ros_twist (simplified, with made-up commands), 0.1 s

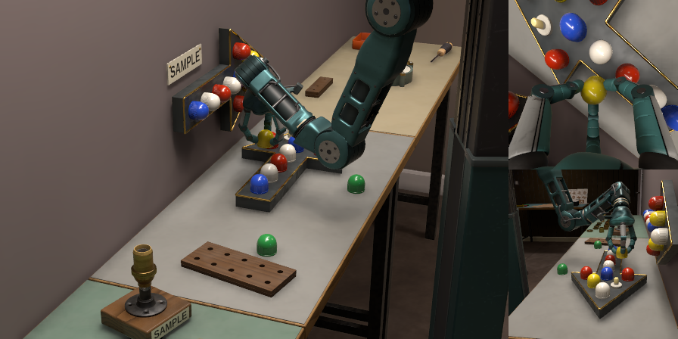R 342 -327 105, -6 -26 -96, 22 94 -27, 34, tips 0 -24 151, 23 13 152, -21 12 151. Base. Camera 330 1646 887, 2 -91 -41, -100 -2 0

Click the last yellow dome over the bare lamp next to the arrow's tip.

twist: {linear: {x: -0.116, y: -0.212, z: 0.016}, angular: {x: 0.00, y: 0.02, z: -0.15}}
gripper: {position: 0.019}
thumb: {thumb_x: 0.000, thumb_y: 0.000, thumb_z: 0.000}
index: {index_x: 0.000, index_y: 0.000, index_z: 0.000}
middle: {middle_x: 0.000, middle_y: 0.000, middle_z: 0.000}
cmd_vel: {linear: {x: 0.000, y: 0.000}, angular: {z: 0.00}}
